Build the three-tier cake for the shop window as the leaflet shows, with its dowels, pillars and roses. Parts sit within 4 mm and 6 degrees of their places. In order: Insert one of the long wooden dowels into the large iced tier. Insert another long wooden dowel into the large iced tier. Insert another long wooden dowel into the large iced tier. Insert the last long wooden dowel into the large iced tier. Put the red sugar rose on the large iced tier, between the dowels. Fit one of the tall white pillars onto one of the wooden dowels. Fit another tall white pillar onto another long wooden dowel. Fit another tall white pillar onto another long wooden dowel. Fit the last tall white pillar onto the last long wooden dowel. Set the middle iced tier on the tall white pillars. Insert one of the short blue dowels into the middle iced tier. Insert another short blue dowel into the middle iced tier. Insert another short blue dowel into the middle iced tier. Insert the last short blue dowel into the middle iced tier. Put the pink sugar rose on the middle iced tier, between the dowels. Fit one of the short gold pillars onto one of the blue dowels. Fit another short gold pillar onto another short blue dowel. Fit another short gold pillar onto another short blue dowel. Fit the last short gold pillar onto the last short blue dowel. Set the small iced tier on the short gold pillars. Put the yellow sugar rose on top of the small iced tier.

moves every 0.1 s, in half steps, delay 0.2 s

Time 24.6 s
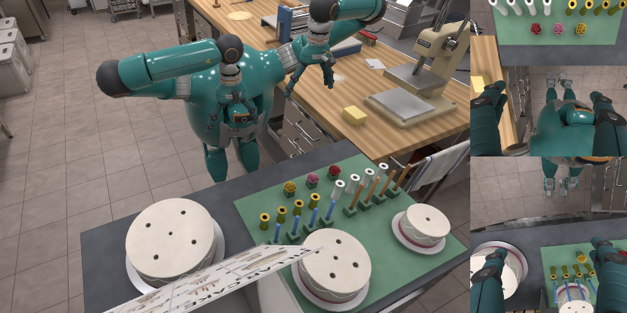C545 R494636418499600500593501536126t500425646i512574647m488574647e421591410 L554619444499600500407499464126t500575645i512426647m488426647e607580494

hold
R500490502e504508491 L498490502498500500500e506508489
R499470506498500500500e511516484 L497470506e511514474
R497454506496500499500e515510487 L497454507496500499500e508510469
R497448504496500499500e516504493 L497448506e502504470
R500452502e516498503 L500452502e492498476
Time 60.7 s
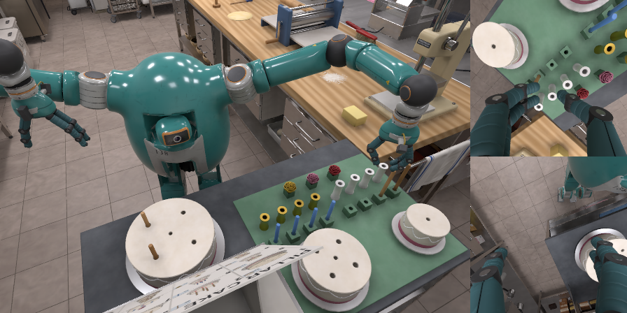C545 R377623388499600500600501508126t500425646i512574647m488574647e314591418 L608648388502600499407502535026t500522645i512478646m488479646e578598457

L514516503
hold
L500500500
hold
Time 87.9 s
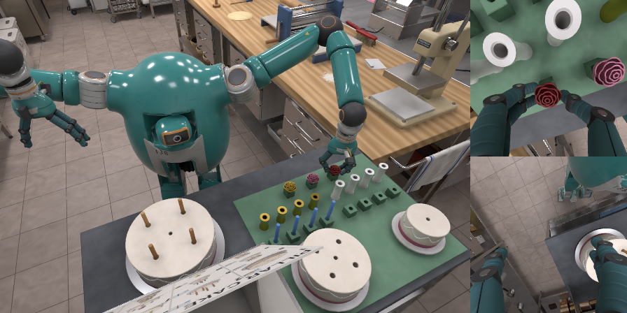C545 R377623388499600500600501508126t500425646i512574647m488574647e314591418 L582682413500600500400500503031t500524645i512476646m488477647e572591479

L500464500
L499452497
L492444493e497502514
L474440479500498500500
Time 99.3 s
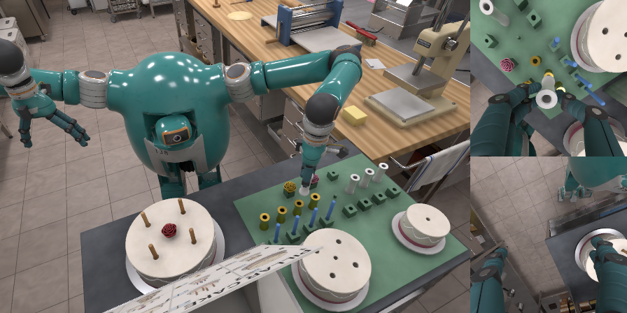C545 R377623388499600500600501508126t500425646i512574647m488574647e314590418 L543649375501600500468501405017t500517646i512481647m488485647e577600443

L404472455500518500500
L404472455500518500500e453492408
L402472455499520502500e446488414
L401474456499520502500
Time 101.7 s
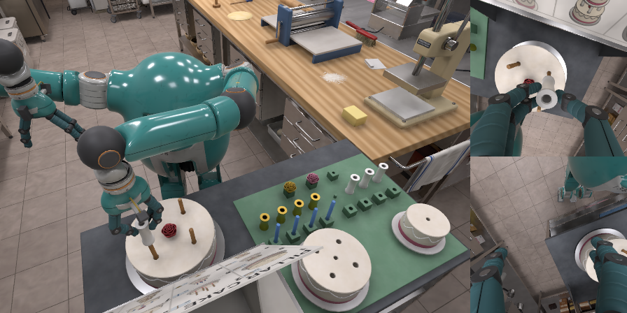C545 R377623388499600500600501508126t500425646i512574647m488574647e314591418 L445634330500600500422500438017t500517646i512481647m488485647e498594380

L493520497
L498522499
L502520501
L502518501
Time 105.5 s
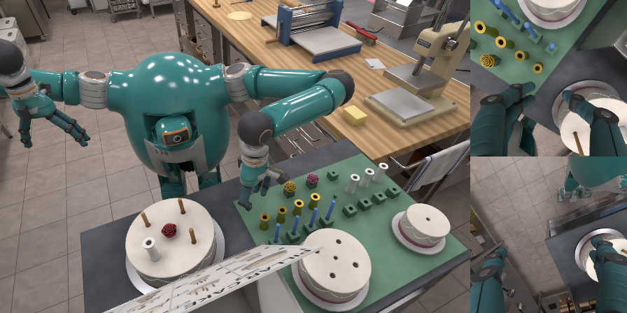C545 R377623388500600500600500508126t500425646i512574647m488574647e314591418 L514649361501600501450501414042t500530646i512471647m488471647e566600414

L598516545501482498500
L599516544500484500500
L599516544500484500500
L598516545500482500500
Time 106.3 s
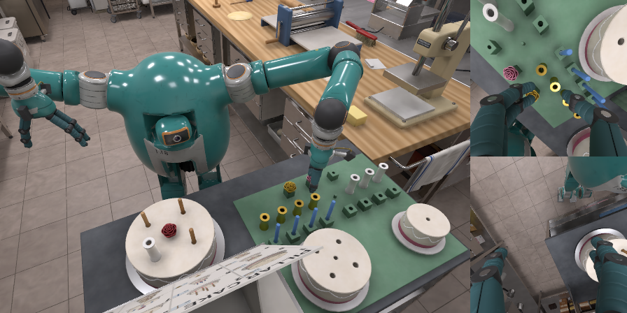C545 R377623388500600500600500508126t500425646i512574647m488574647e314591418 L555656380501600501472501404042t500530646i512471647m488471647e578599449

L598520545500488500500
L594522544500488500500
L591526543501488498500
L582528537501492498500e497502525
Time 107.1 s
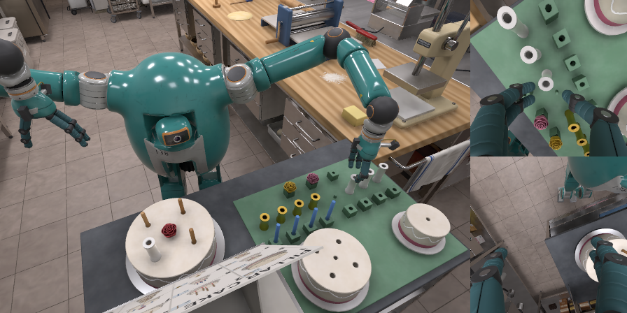C545 R377623387499600500600501508126t500425646i512574647m488574647e314591418 L592668397499600500489500401042t500530646i512471647m488471647e576596468

hold
hold
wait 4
L498520499t500494500i500506500m500506500
L498538499
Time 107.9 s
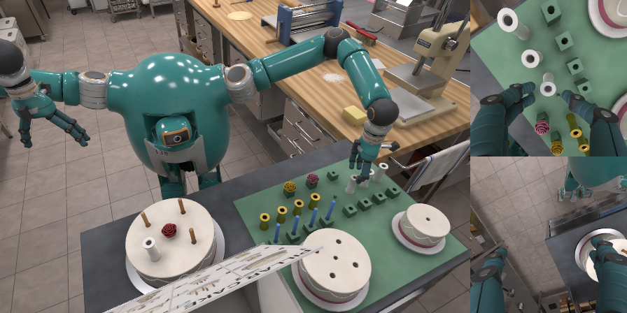C545 R377623388499600500600501508126t500425646i512574647m488574647e314591418 L593669397500600500488500401042t500530646i512471647m488471647e576596468

L500542500t500494500i500506500m500506500
L500536500t500494500i500506500m500506500
L499522502t500494500i500506500m500506500
Lt500494500i500506500m500506500
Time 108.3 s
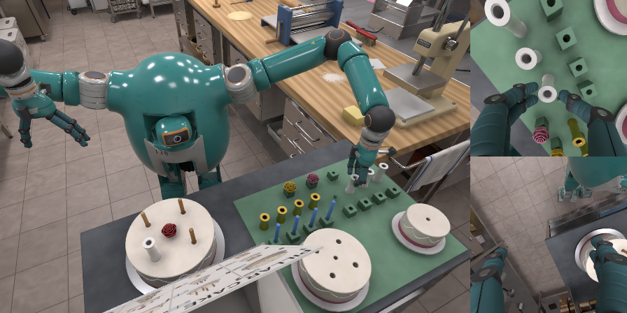C545 R377623387499600500600501508126t500425646i512574647m488574647e314591418 L592675397500600500488500401031t500524646i512477647m488476647e577597467

L500500500t500494500i500506500m500506500
Lt500499499i500501499m500506499
Lt500500499m500506499
Lt500493498i500505498m500503499
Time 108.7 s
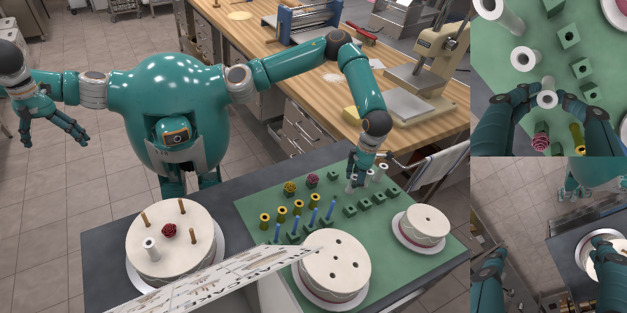C545 R377623388499600500600501508126t500425646i512574647m488574647e314591418 L592678397500600500489500401019t500519646i512481648m488484647e577597466

Lt500488496i500508498m500504498
Li500508498m500504498
Lt500490497m500506498
Lt500491497i500509498
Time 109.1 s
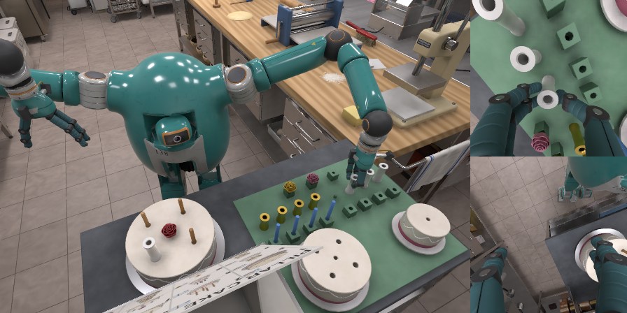C545 R377623388499600500600501508126t500425646i512574647m488574647e314591418 L592678397500600500489500401017t500517646i512482647m488484647e577597466

L500498500
L500482500
L494464498t500490497i500510497m500507498
L479452494500502500500
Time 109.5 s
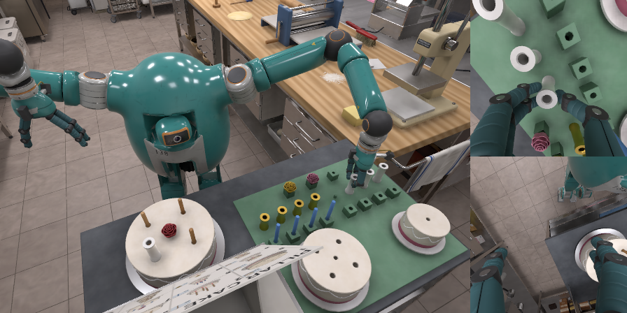C545 R377623387499600500600501508126t500425646i512574647m488574647e314591418 L592677397500600501489501401017t500517646i512482647m488484647e577597467

L458450487500506500500t500490496m500507497
L435450479500510500500
L420452475500512500500t500489496
L412454472500512500500i500511496m500508497
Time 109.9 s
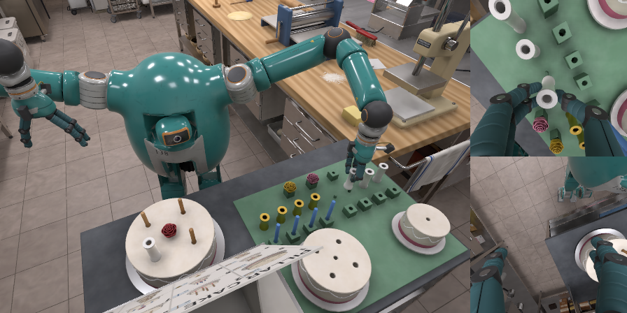C545 R377623388499600500600501508126t500425646i512574647m488574647e314591418 L586667395500600500485500401017t500517646i512482647m488485647e576596468

L408456472500514500500
L408464472500514500500t500488495
L404468471499514502500i500511496
L402472470501516503500
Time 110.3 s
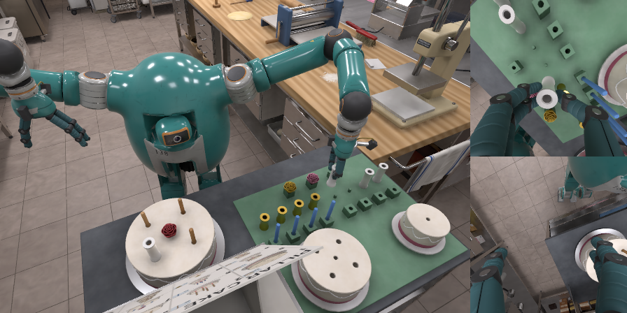C545 R377623388499600500600501508126t500425646i512574647m488574647e314591418 L569658390501600500477500403017t500517646i512482647m488485646e577596464

L402472470502518501500
L403474472500516500500e496504429
L402474472499516502500e490496423
L402474472499518502500
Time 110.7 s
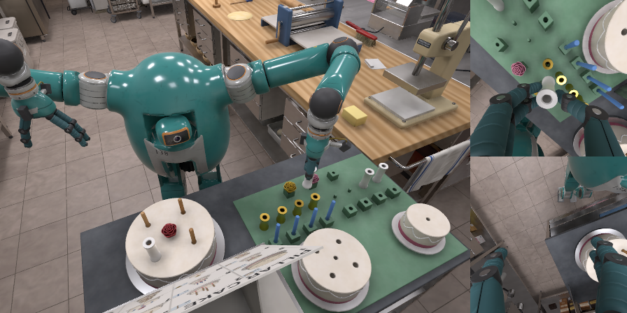C545 R377623388499600500600501508126t500425646i512574647m488574647e314591418 L545651383501600500463500407017t500517646i512482647m488485646e577598447

L402476472502518501500
L403476472502518501500
L403476472499518502500
L402476472499518502500e454488415
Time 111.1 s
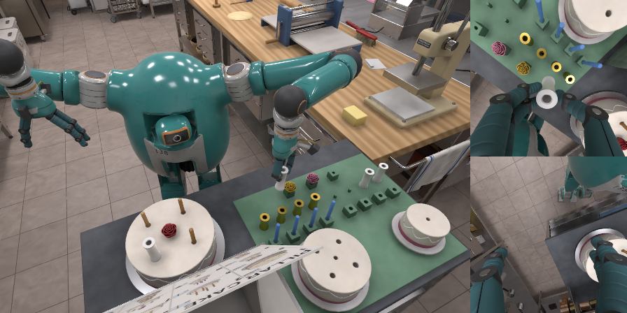C545 R377623388499600500600501508126t500425646i512574647m488574647e314591418 L523645377501600500451501413017t500517646i512482647m488485646e572598427

L402476472499518502500
L402478472500518500500
L401478473500518500500
L401478473499518502500
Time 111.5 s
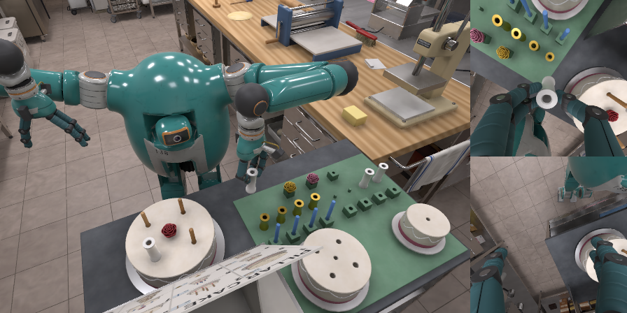C545 R377623388499600500600501508126t500425646i512574647m488574647e314591418 L504640371500600500441500419017t500517646i512482647m488485646e564596413

L401478473499518502500
L403480474498516499500e417482443
L401480473498516499500e414480451
L399484473499516502500e410486456
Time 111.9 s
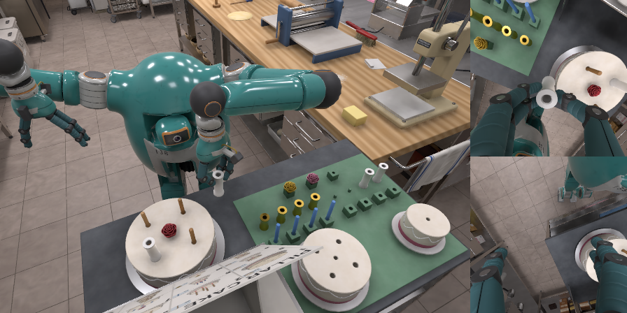C545 R377623388499600500600501508126t500425646i512574647m488574647e314591418 L482635365500600501430501428017t500517646i512482647m488485646e547594397

L401490473499514502500
L401492473497514501500
L402498476500512500500
L404500477500510500500
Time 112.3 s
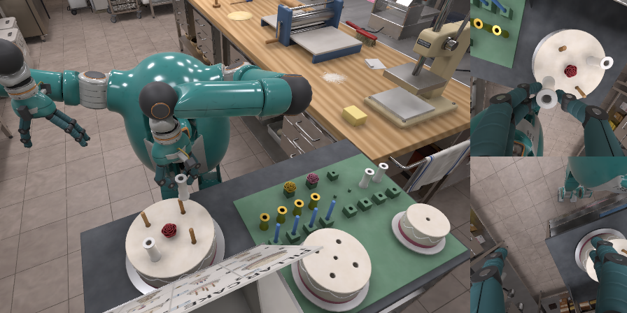C545 R377623388499600500600501508126t500425646i512574647m488574647e314591418 L460632359501600500422501437017t500517646i512482647m488485646e527590386

L415506477497510501500
L439514485
L467520491499502502500
L484514496
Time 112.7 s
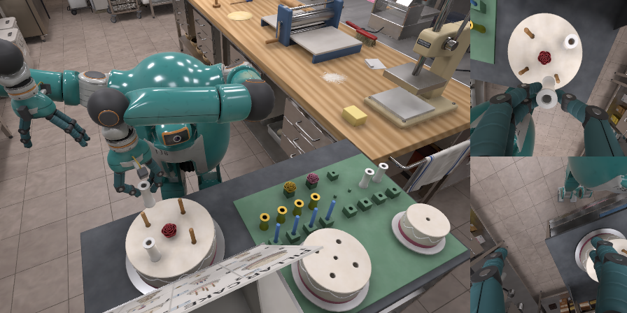C545 R377623387499600500600501508126t500425646i512574647m488574647e314591418 L437632354501600500417501444017t500517646i512482647m488485646e503591381

hold
hold
hold
hold
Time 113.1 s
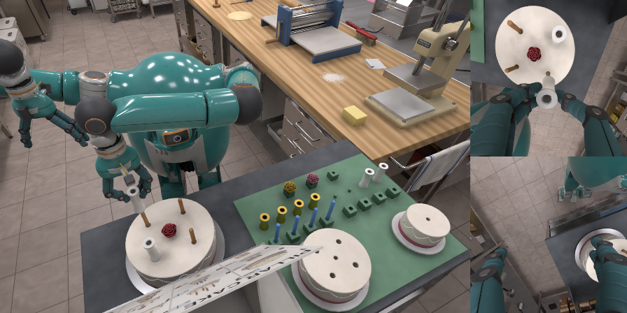C545 R377623388499600500600501508126t500425646i512574647m488574647e314591418 L434635353500600500417500445017t500517646i512482647m488485646e502592381

hold
L502500501
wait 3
L498506499500500494500
L496512499502500490500
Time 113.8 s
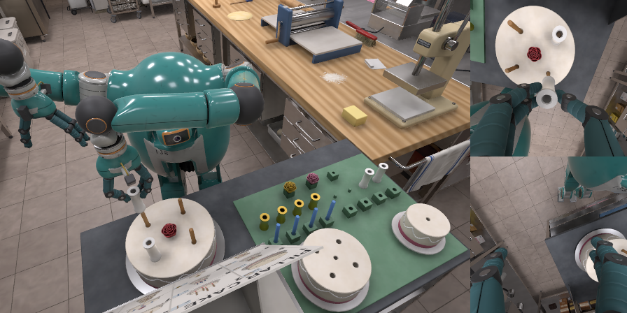C545 R377623388499600500600501508126t500425646i512574647m488574647e314591418 L434635353500600500417500445017t500517646i512482647m488485646e502592381

L496516500501500492500
L498520499
L500522500
L502520501
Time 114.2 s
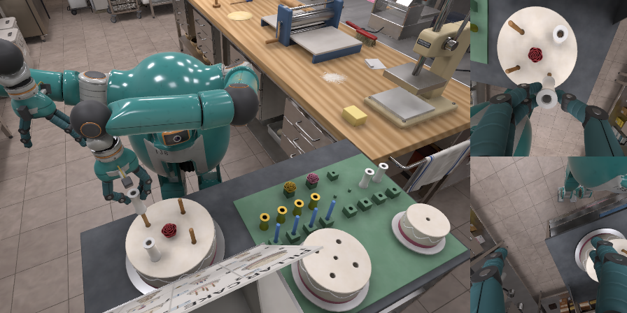C545 R377623388499600500600501508126t500425646i512574647m488574647e314591418 L434637353505600501417505445017t500517646i512482647m488485646e499593381

L500526500
L500536500
L500540500
L500540500
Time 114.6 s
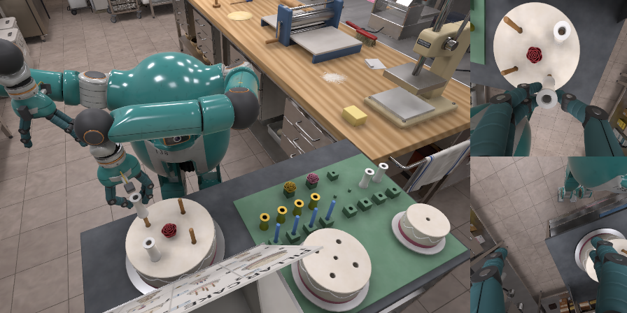C545 R377623388499600500600501508126t500425646i512574647m488574647e314591418 L434643353505600501417505444017t500517646i512482647m488485646e500596379

L499540502
L500538500
L500528500
L500518500
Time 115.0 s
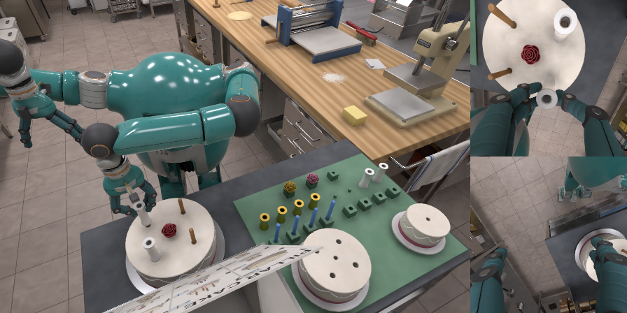C545 R377623388499600500600501508126t500425646i512574647m488574647e314591418 L434651353505600501417505444017t500517646i512482647m488485646e501599378

L500508500t500489496i500512496
hold
hold
Lt500492497i500509497m500506498
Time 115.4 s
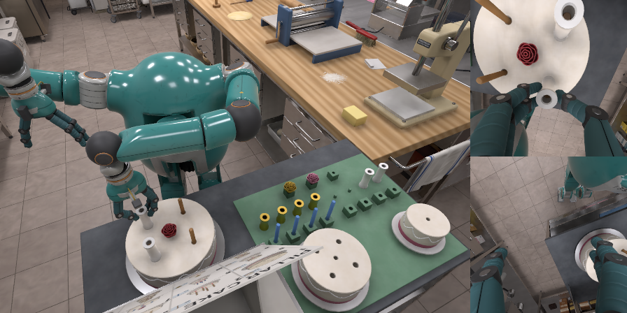C545 R377623388499600500600501508126t500425646i512574647m488574647e314591418 L434655353505600500417505444016t500517645i512482647m488485646e501601378

L500498500t500497499i500503499m500502499
L500490500t500501500i500499500m500499500
L500480500t500502500i500498500m500498500
L503464499t500503500i500497500m500497500
L508454501t500504500i500496500m500496500
L526456506500498500500t500510500i500490500m500489500
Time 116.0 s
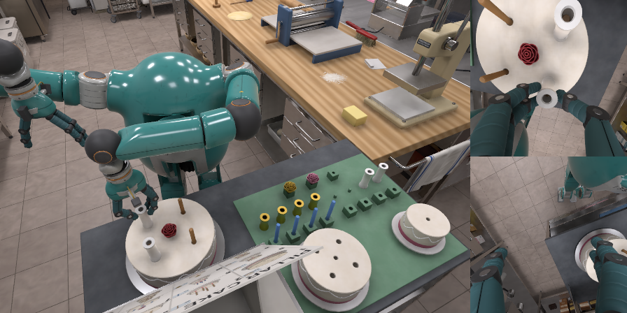C545 R377623387499600500600501508126t500425646i512574647m488574647e314591418 L434652353505600501417505444021t500519646i512480647m488483647e501599378

L545468511500494500500i500492500m500490500
L571482515500492500500i500495499
L593492522502490501500
L600502525501488503500
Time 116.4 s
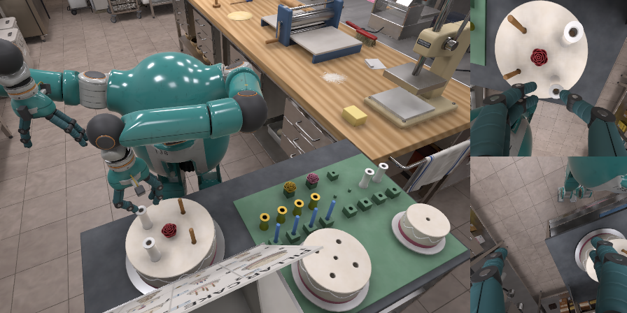C545 R377623388499600500600500508126t500425646i512574647m488574647e314591418 L441644355505600500419504442039t500528646i512471647m488473647e511595380

L600506525499488502500m500499500
L602508525500486500500
L602508525503486499500e594500546
L602510525503486499500
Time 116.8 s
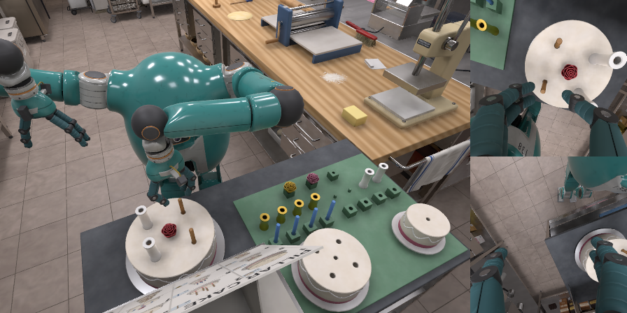C545 R377623388500600500600500508126t500425646i512574647m488574647e314591418 L463644360504600500424503435042t500530646i512471646m488471647e533596387

L602510525500484500500
L602510525500484500500
L601510527500484500500
L601512527502484501500
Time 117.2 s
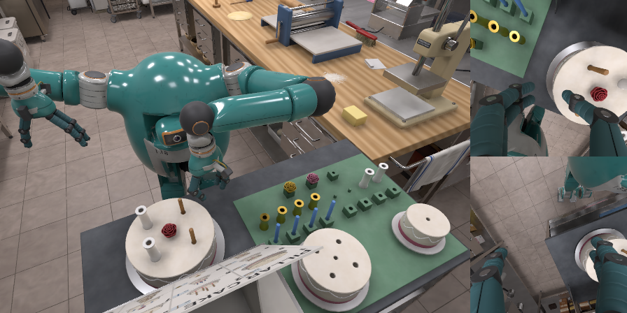C545 R377623388500600500600500508126t500425646i512574647m488574647e314591418 L483646365503600500431503428042t500530646i512471646m488471647e548597396

L601512527502484501500
L599512527500484500500
L598512528500484500500
L598514528500482500500e541496592
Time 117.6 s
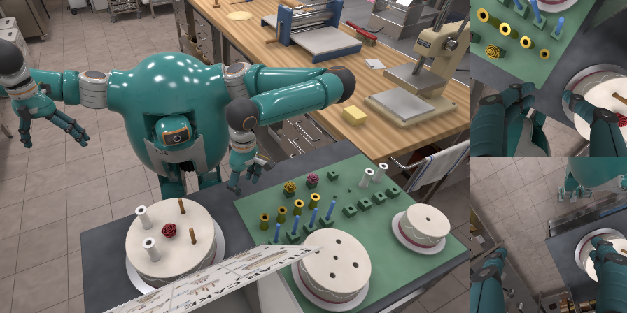C545 R377623388500600500600500508126t500425646i512574647m488574647e314591418 L508649372502600501442502419042t500530646i512471646m488471647e568599418

L600514529500482500500e532494592
L600512529500484500500
L598512528500484500500
L600516529501482498500
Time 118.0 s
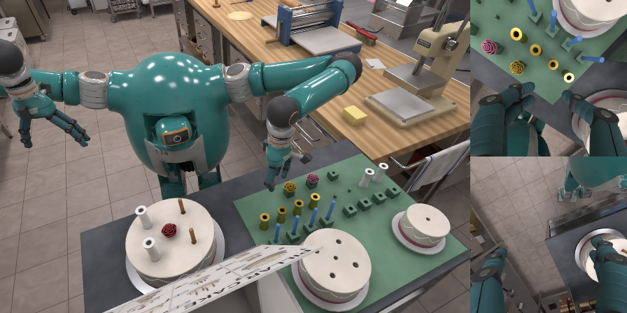C545 R377623388500600500600500508126t500425646i512574647m488574647e314590418 L530652378501600501453501412042t500530646i512471646m488471647e576599439

L600516529500482500500
L598516530500484500500
L599516533500486500500
L599516533500486500500
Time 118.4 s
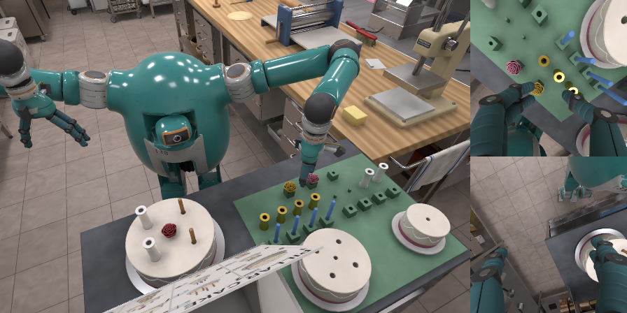C545 R377623387499600500600500508126t500425646i512574647m488574647e314591418 L552655385500600501465501406042t500530646i512471646m488471647e578598456

L598516530500486500500
L600518531500486500500
L599518533500486500500
L599520533501486498500e497502525
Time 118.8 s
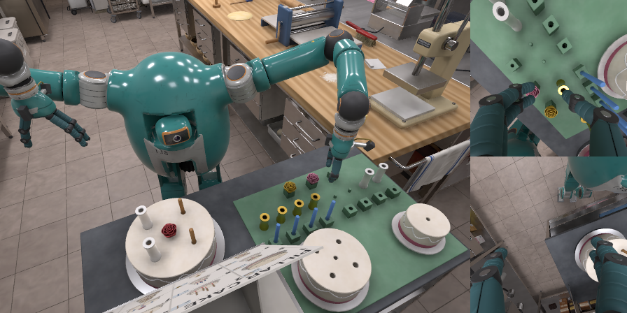C545 R377623388499600500600500508126t500425646i512574647m488574647e314591418 L571659391500600501474501403042t500530646i512471646m488471647e577596465

L597520532499488497500
L590522529498490499500
L579526529500492500500
L555530520501494498500
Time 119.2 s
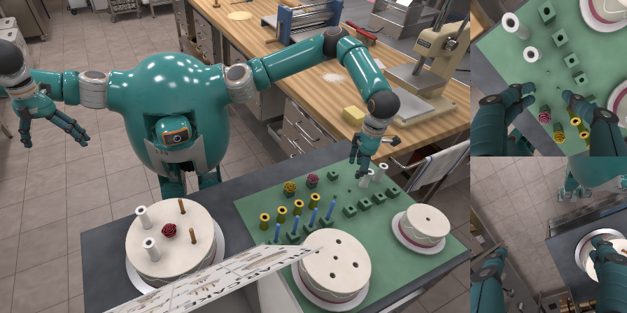C545 R377623388499600500600501508126t500425646i512574647m488574647e314591418 L593663398499600500484500401042t500530646i512471646m488471647e576596470

L532530511
L514518503
hold
hold
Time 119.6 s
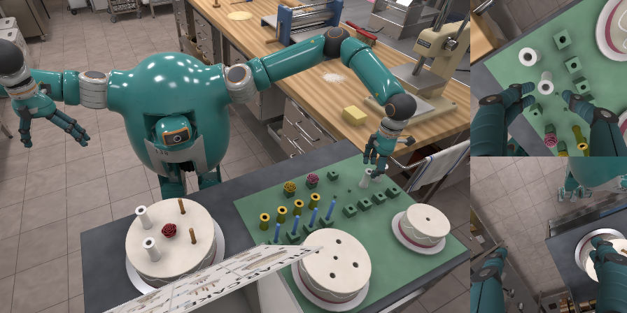C545 R377623388499600500600501508126t500425646i512574647m488574647e314591418 L606669402499600500489500401042t500530646i512471646m488471647e576596469

hold
hold
L499516504t500494500i500505500m500505500
L495532507
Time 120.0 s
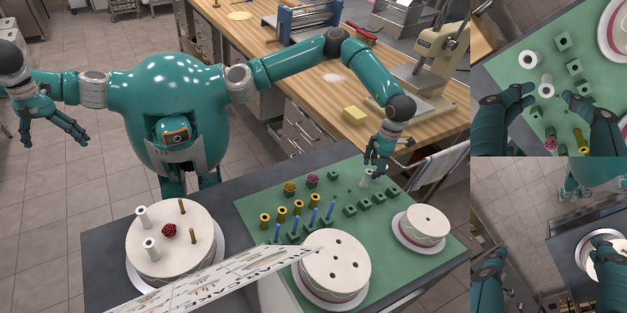C545 R377623388499600500600501508126t500425646i512574647m488574647e314591418 L606670402500600500489500401042t500530646i512471646m488471647e576596469

L496538505t500494500i500505500m500505500
L499534502t500494500i500505500m500505500
L499520502t500494500i500505500m500505500
Lt500494500i500505500m500505500
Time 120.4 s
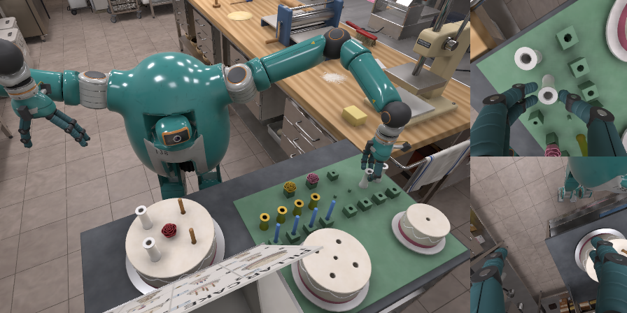C545 R377623388499600500600501508126t500425646i512574647m488574647e314591418 L606677403500600500489500401029t500522646i512476646m488477647e577597468

Lt500494500i500505500m500505500
Lt500497500i500505500m500505500
Lt500500499i500500499m500505500
Lt500500499m500505500
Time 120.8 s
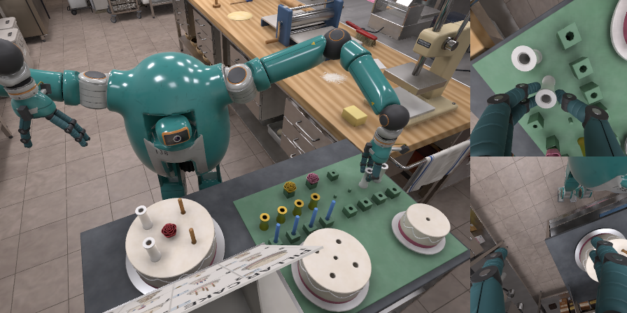C545 R377623388499600500600501508126t500425646i512574647m488574647e314591418 L606678403500600500489500401019t500517646i512480647m488482647e577597468

Lt500493498i500504499m500502499
Lt500488497i500507499m500504498
hold
Lt500491497i500508498m500506498
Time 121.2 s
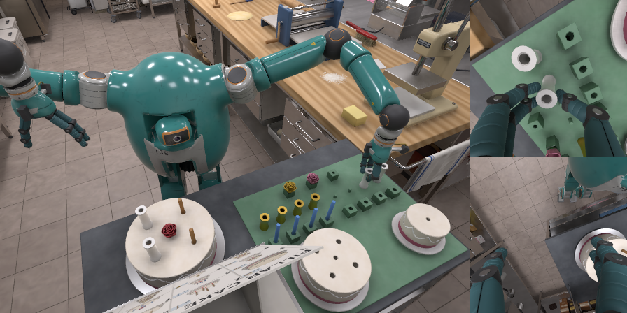C545 R377623388499600500600501508126t500425646i512574647m488574647e314591418 L606678403500600500489500401017t500516646i512480647m488484647e577597468

L500498500
L499482497i500509497
L495464496
L482456491500502500500
